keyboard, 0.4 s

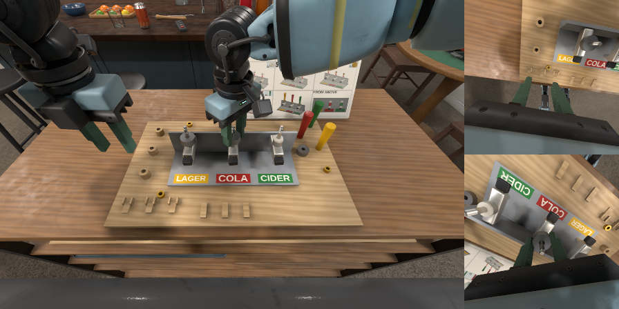R 4 315 311, 0 100 0, -70 0 -71, 32. L -208 246 223, 1 100 0, 100 -1 -7, 40. Base. Head 0 51. Camera 438, 0 78 63, 100 0 0

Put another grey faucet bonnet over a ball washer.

R> f1 e49 x32
